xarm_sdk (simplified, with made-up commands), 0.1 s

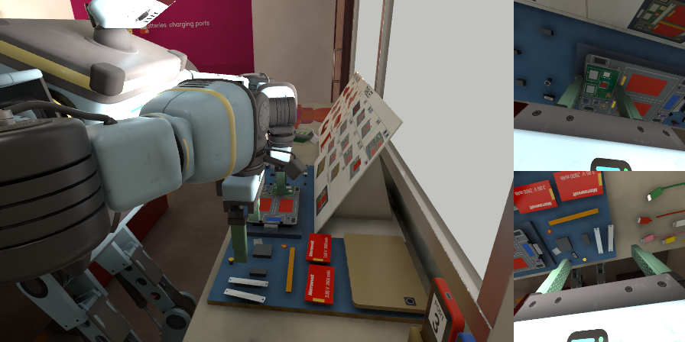R 389 -186 133, -1 0 -100, -1 -100 0, 110. L 418 160 54, 0 0 -100, 0 -100 0, 58. Base. Camera 491 -656 460, -16 90 -40, 99 15 -4
right.set_servo_cartesian([389.4, -186.2, 132.6, -179.9, 0.3, -0.5])
right.set_gripper_position(850)
left.set_servo_cartesian([417.8, 159.8, 54.3, -179.8, 0.1, -0.2])
left.set_gripper_position(450)
base.move(0.0, 0.0, 0.0)

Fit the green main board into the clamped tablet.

right.set_servo_cartesian([389.3, -186.2, 132.7, -179.9, 0.3, -0.4])
left.set_servo_cartesian([417.8, 159.8, 59.3, -179.8, 0.0, -0.2])
base.move(0.0, -0.2, 0.0)
